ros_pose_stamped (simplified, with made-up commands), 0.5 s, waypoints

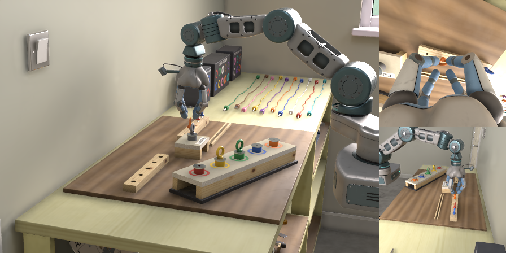R 667 -235 98, 5 -6 -100, -48 -88 3, 29, tips 0 -24 158, 24 0 157, 0 24 157, -24 0 157. Base. Camera 112 1625 614, 27 -92 -28, -96 -29 3
pose: {position: {x: 0.6667, y: -0.2352, z: 0.0977}, orientation: {x: 0.969, y: -0.245, z: 0.032, w: 0.025}}
gripper: {position: 0.0287}
thumb: {thumb_x: 0.0000, thumb_y: -0.0237, thumb_z: 0.1576}
index: {index_x: 0.0242, index_y: 0.0000, index_z: 0.1573}
middle: {middle_x: 0.0000, middle_y: 0.0240, middle_z: 0.1573}
ring: {ring_x: -0.0239, ring_y: 0.0000, ring_z: 0.1575}
base: {forward: 0.0000, left: 0.0000, turn_left: 0.000}

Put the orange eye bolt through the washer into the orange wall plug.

pose: {position: {x: 0.6660, y: -0.2360, z: 0.0730}, orientation: {x: 0.968, y: -0.245, z: 0.037, w: 0.024}}
gripper: {position: 0.0291}
thumb: {thumb_x: 0.0000, thumb_y: -0.0245, thumb_z: 0.1576}
index: {index_x: 0.0241, index_y: 0.0000, index_z: 0.1574}
middle: {middle_x: 0.0000, middle_y: 0.0239, middle_z: 0.1575}
ring: {ring_x: -0.0238, ring_y: 0.0000, ring_z: 0.1577}
base: {forward: 0.0002, left: 0.0000, turn_left: 0.001}
